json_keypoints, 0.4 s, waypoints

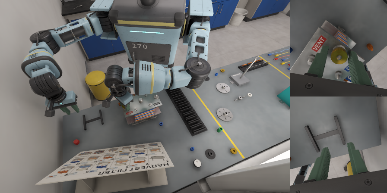R 537 -311 159, 0 0 -100, 43 -90 0, 33. L 465 -62 158, -1 1 -100, -58 -82 0, 38. Base. Camera 783 121 726, -56 -13 -82, -18 98 -4
{"right": {"points": [537.1, -311.5, 278.8, 525.9, -287.4, 158.8, 548.6, -335.2, 158.8]}, "left": {"points": [466.7, -63.4, 277.9, 448.6, -85.7, 157.9, 481.9, -38.5, 158.0]}, "base": [0.0, 0.0, 0.000]}

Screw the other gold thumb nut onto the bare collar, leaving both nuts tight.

{"right": {"points": [537.1, -311.4, 278.8, 525.8, -287.3, 158.8, 548.6, -335.2, 158.8]}, "left": {"points": [470.5, -29.4, 316.5, 454.9, -55.3, 196.3, 486.3, -2.1, 196.6]}, "base": [0.1, 0.0, 0.000]}
